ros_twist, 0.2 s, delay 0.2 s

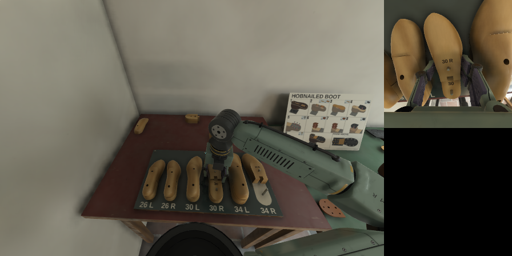R 514 -74 881, 0 0 -100, -13 -99 0, 55. Base. Camera 241 3 1351, 76 3 -65, 4 -100 0

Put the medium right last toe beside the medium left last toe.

twist: {linear: {x: -0.001, y: 0.000, z: -0.006}, angular: {x: 0.00, y: 0.00, z: 0.00}}
gripper: {position: 0.045}
cmd_vel: {linear: {x: 0.000, y: 0.000}, angular: {z: 0.00}}
